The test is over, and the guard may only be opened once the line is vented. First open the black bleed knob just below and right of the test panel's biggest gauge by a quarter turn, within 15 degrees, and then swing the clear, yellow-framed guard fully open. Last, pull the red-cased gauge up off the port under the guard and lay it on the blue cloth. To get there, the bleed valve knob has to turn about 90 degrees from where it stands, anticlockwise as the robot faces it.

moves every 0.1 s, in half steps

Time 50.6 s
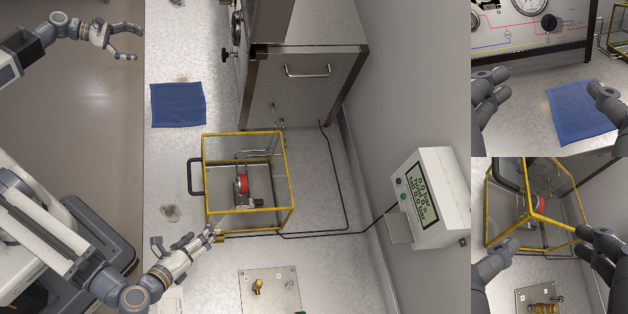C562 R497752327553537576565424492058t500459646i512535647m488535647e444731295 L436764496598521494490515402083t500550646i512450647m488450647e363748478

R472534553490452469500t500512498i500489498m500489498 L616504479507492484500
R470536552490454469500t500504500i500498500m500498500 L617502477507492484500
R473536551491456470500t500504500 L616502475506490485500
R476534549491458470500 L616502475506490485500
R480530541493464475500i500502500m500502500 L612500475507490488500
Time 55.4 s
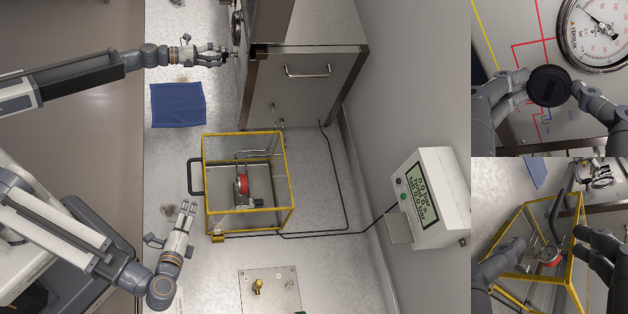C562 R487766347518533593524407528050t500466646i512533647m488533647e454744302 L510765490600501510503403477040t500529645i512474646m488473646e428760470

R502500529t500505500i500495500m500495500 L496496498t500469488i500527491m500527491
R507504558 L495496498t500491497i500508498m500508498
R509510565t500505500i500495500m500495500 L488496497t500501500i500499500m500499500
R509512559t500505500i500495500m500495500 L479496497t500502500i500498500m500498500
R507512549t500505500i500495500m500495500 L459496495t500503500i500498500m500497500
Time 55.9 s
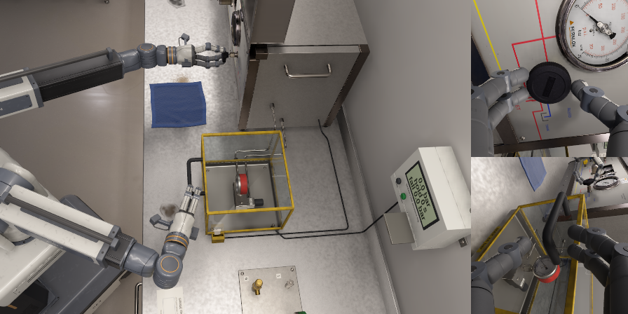C562 R490768360517533593524407528038t500471646i512527647m488527647e455745312 L508765490600500509503403477045t500532645i512471647m488470647e427760470

R504510537498500499500t500505500i500495500m500495500 L437496494t500504500i500496500m500496500
R500506524t500505500i500495500m500495500 L417498496500498504500t500512501i500487500m500488500
R501502513500500500500t500505500i500495500m500495500 L402500500499494513500t500520501i500479500m500480500
R499498506t500505500i500495500m500495500 L394502503497490521500t500525501i500474500m500475500
R499494502t500505500i500495500m500495500 L389504508496486529500t500519500i500480500m500480500
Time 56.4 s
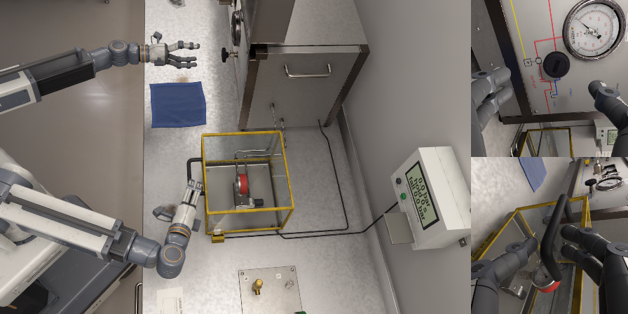C562 R491770366517533593524407529022t500480646i512519647m488519647e456747317 L482766490598512515515403479092t500556646i512447648m488447647e405755466

R500492500t500505500i500495500m500495500 L388506512496482533500i500488499
R501492498499502502500t500505500i500495500m500495500 L390508511498480534500t500504499
R503488499500502504500t500505500i500495500m500495500 L391508509497478536500
R508480501500502504500t500505500i500495500m500495500 L391510509496476538500
R519464502500506509500t500502499i500499499m500499499 L391512509498474539500
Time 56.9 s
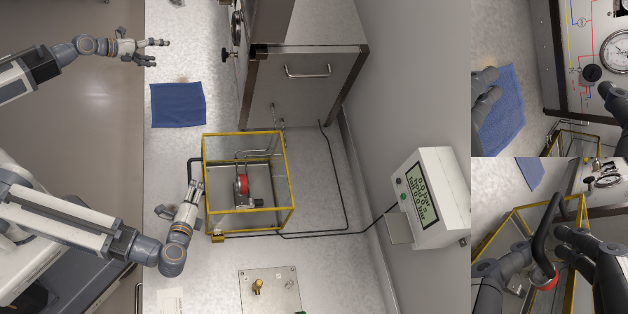C562 R493767366518534592528408529012t500483647i512512647m488512647e457745317 L452769492584543533549414489106t500562646i512439647m488439647e383742457

R531448503501508513500t500510496i500495498m500495498 L394512508498472539500
R544434504501510518500t500518491i500490495m500490495 L406510505498474534500
R557426505502514521500t500523489i500487494m500487494 L423508501498478530500
R569422506503516523500t500519490i500489495 L445504500499482522500
R578420506504518521500t500517492i500487495m500494498 L463502499500488515500
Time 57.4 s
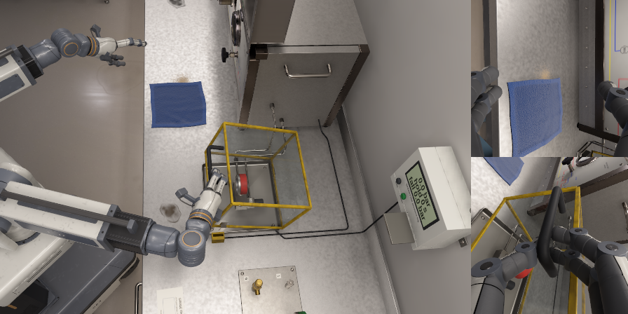C562 R508750368522537591548415523000t500491643i512509644m488503642e469731318 L431772493562563547571429502106t500562645i512439647m488439647e374735449

R587422506505522519500i500486494 L480500500500494509500
R592428505505526519500t500515493m500494498
R594438504504530517500m500494497
R598446506504532515500t500514493m500493496 L498498499
R601454505503536512500
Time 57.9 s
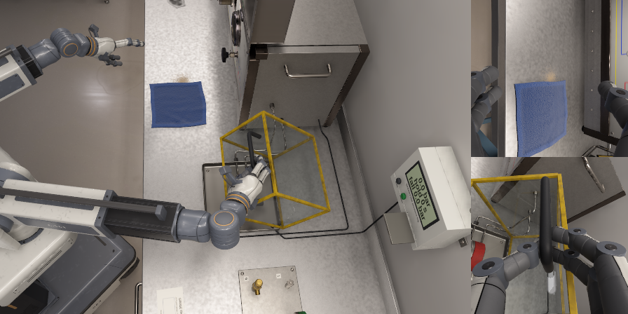C562 R536734370538538585566425505000t500493643i512507644m488503643e486716322 L429772494559565548573431503106t500562645i512439647m488439647e374734448

R602460506503538512500
R605468505503540512500t500511495i500488496m500492496
R607476506504542511500i500491497
R605486505505542509500t500510496i500493497m500493496
R605494505506544507500t500508497i500496498m500494497
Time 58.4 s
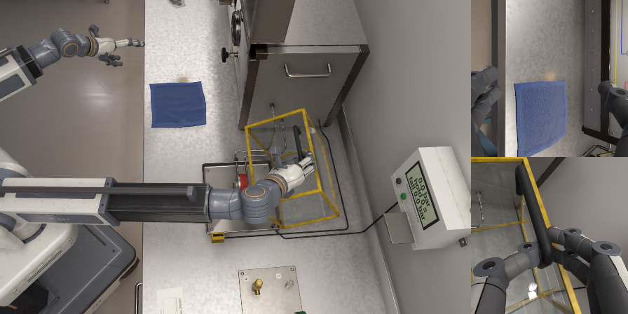C562 R563730372559540570571432480000t500493643i512503644m488502644e502709332 L429773494559565548573431503106t500562645i512439647m488439647e374734448

R607502506507546505500t500506498i500498499m500497498
R602508506508544501500t500504499i500501501m500499499
R592514505507540499500t500502499i500503501m500500499
R576516505505536498500t500501500i500504502m500501500
R559514504504530495500t500501499m500502500
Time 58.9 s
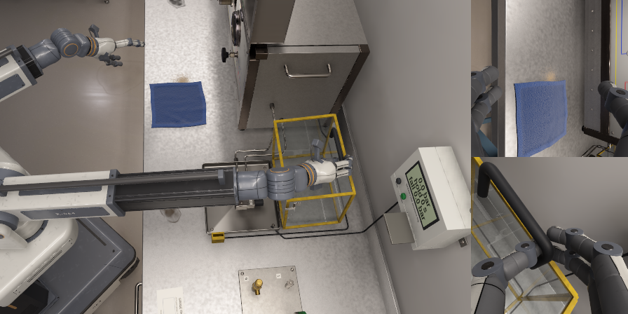C562 R593735374581538544558436449000t500488646i512506645m488504644e517714345 L429772494559565548573431503106t500562645i512439647m488439647e374734448

R546512505504524495500m500501500
R529508504502516496500t500506497i500501500m500503501
R516502503501510498500t500509496i500499499m500501500
R505496502501506498500t500512495i500496498m500498500
R500498500t500514494i500494497m500495498
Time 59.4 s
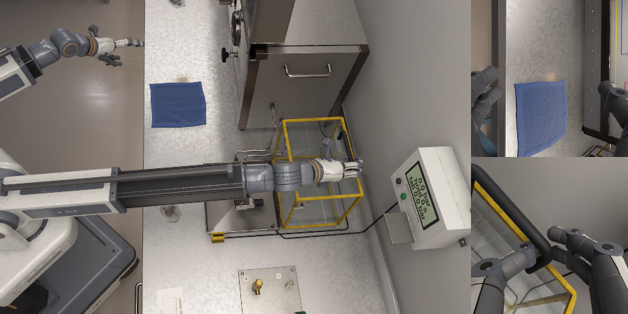C562 R600738375586536536551436442000t500489645i512505644m488505644e522718351 L429772494559565548573431503106t500562645i512439647m488439647e374734448

R498496499t500515493i500493497m500493497
Rt500513494i500496498m500495498
R497492497t500497502i500507504m500507504
Rt500496503
L496498498
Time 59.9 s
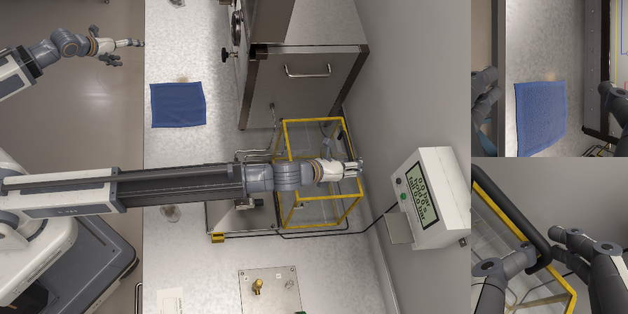C562 R600738374586535536550436442003t500488646i512508646m488508646e522719351 L429772494559565548573431503106t500562645i512439647m488439647e374734448

Ri500503501m500503501 L496498498
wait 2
Rt500502499
Rt500503499
Rt500501499i500502500m500502500
R496494498t500491499i500511500m500511500
R497492497t500480499i500519500m500519500
R495490496t500469498i500525500m500525500
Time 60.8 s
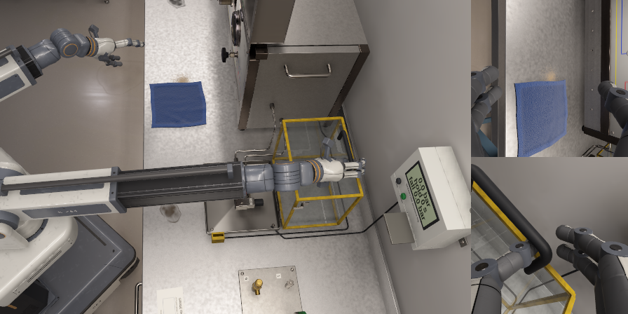C562 R600738374586535536550436442021t500479646i512518647m488518647e522718351 L429773493559565548573431503106t500562645i512439647m488439647e374734448

R494492493t500472499i500527500m500527500
R485488489t500475500i500528500m500528500
R474482484t500478500i500527499m500527499
R456470476498498499500t500485500i500518499m500518499
R440460467496496498500t500492500
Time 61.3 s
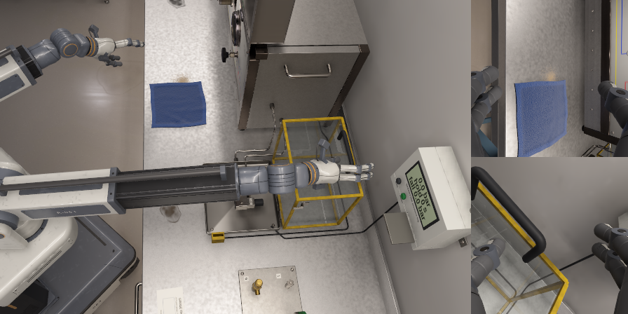C562 R595734371586536536550436442099t500441645i512557647m488557647e517715348 L429773493559565548573431503106t500562645i512439647m488439647e374734448

R416458467488490493500
R395462476477482488500
R385472484470476484500i500501500
R382482490466472483500
R388506492461468480500
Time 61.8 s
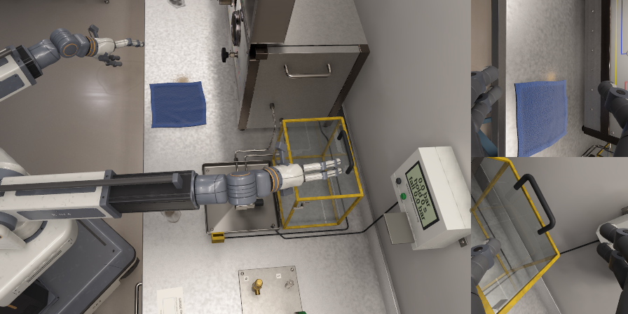C562 R571726365584534542551422463105t500438645i512561646m488560646e492710339 L429772493559565548573431503106t500562645i512439647m488439647e374734448

R398530494460468478500
R412554496458468477500
R422572498457468479500
R430584500457468479500
R435590500456468476500
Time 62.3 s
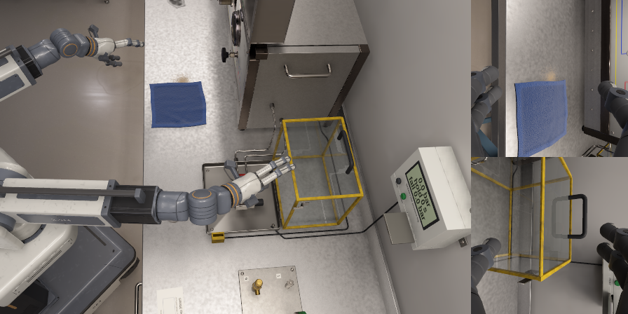C562 R544742364576537553534407515105t500438645i512561646m488560646e472723334 L429772493559565548573431503106t500562645i512439647m488439647e374734448

R437592499456468476500
R438592501458468477500
R440588502459470480500
R443582501461474480500
R452570501466478483500
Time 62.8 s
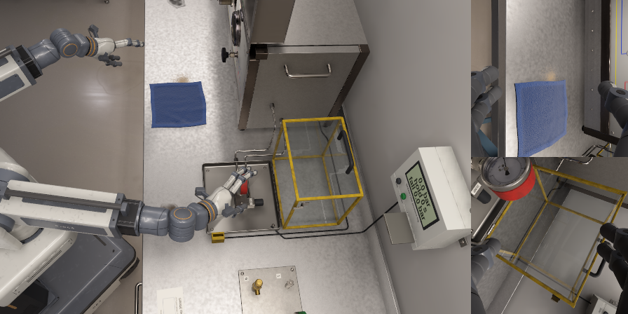C562 R527767365569543558505417555105t500438645i512561646m488560646e460740332 L429772493559565548573431503106t500562645i512439647m488439647e374734448

R461554498473482486500
R477530498484488493500
hold
hold
hold
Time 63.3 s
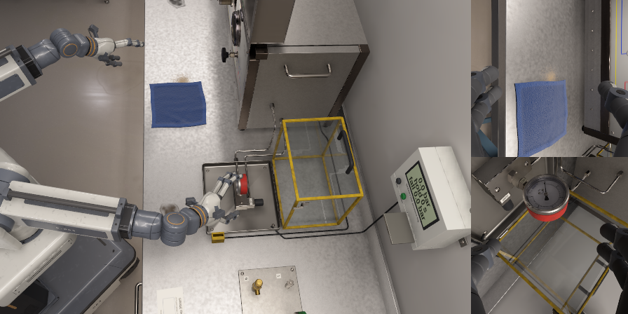C562 R522775365567546559494425566105t500438645i512561646m488560646e456744332 L429772493559565548573431503106t500562645i512439647m488439647e374734448

R504516521t500503500i500497500m500497500
R509536543t500512500i500489500m500489500
R511540549t500512500i500488500m500488500
R509536543t500509500i500488500m500488500
R508528536t500505500i500488500m500488500
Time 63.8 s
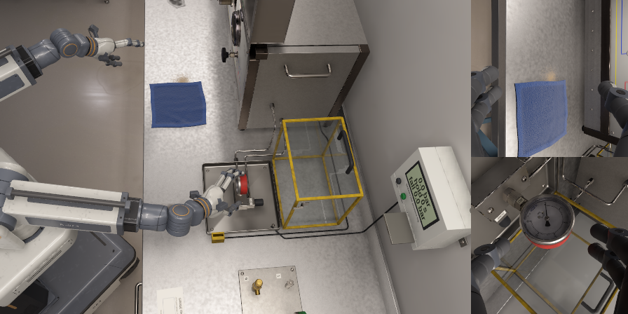C562 R525784374566546559494425566082t500449646i512549646m488549646e459751339 L429772493559565548573431503106t500562645i512439647m488439647e374734448

R507522529t500504500i500488500m500488500
R503514519t500505500i500488500m500488500
R500506511t500508500i500488500m500488500
R498500504t500509500i500488500m500488500
Rt500509500i500501500m500501500
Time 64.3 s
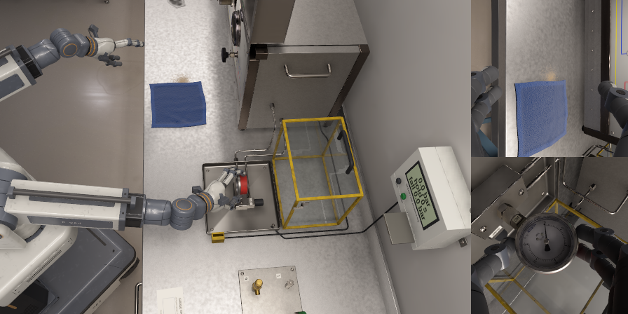C562 R526787379567546559494425565061t500457646i512535647m488534647e460754343 L429772493559565548573431503106t500562645i512439647m488439647e374734448

Rt500501500i500499500m500499500
Rt500517497i500486497m500486497
Rt500534490i500471492m500471492
Rt500545482i500462486m500462486
R498492499i500463487
R498486499t500545482i500462486m500462486
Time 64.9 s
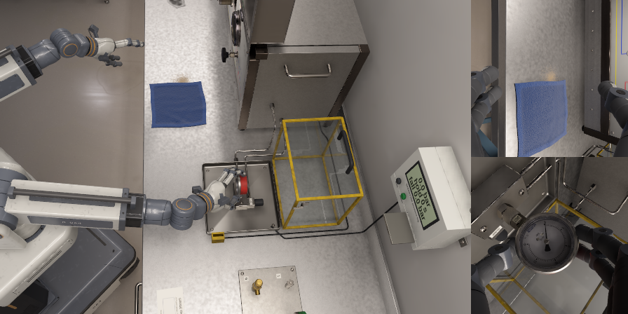C562 R526787379566546559494425566055t500460645i512533646m488533646e460754343 L429773493559565548573431503106t500562645i512439647m488439647e374734448

R498476499
R498464499
R497452497
R495458496501500498500
R498464499
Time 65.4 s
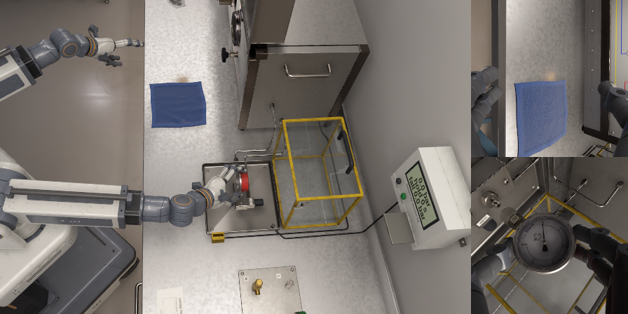C562 R526780379567546559494425565055t500458645i512531646m488530646e460748343 L429772493559565548573431503106t500562645i512439647m488439647e374734448

R498466499
R497476501
hold
hold
hold
R489504519504504511500
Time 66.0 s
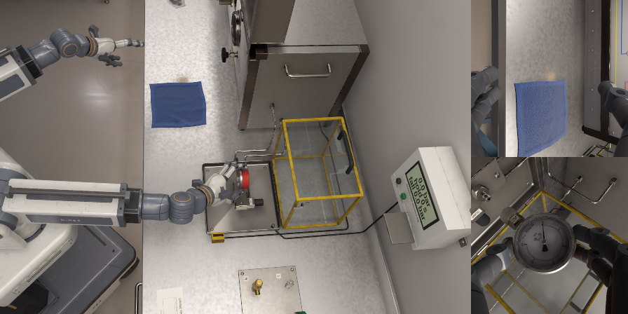C562 R526776379567546559494424565055t500458645i512531646m488530646e460745343 L429772493559565548573431503106t500562645i512439647m488439647e374734448

R480510541510510522500
R472514560516514529500
R465518570520516535500
R460522581520518539500
R456524585520520544500
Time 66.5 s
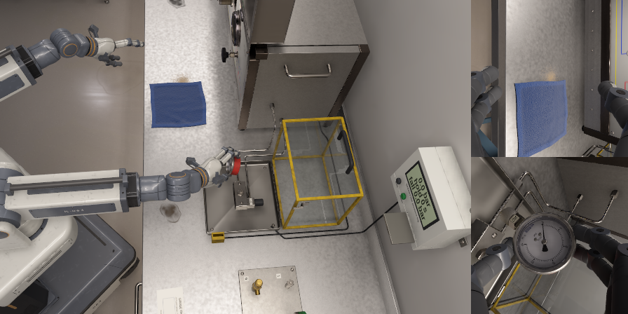C562 R518781396560556558525419553055t500458645i512531646m488530646e457745356 L429772493559565548573431503106t500562645i512439647m488439647e374734448

R453522586522520545500
R452522588522522545500
R450522589522522545500
R448520589522524545500
R446520588520524544500
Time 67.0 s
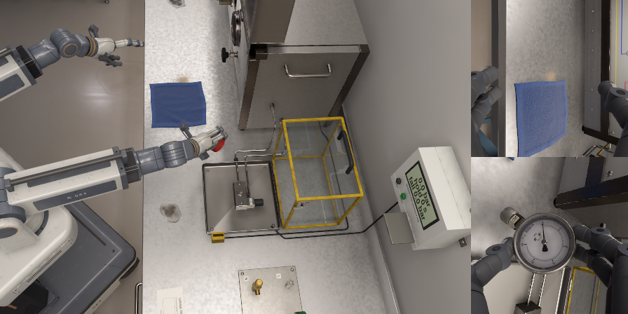C562 R505789420546567558566430528055t500458645i512531646m488530646e453745375 L429773493559565548573431503106t500562645i512439647m488439647e374734448

R445520590520524544500
R443520589520526544500
R442520588520526544500
R440520587520526544500
R440520587518526543500
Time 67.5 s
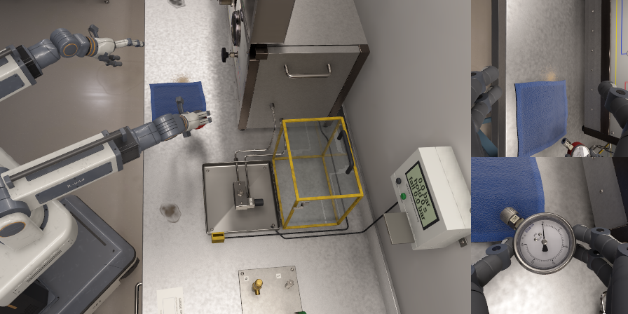C562 R489795445532572561592461498055t500458645i512531646m488530646e449748393 L429773494559565548573431503106t500562645i512439647m488439647e374734448

R440522587518526543500
R441522583519524541500
R447526571517522536500
R458528556512518527500
R474530534508510517500
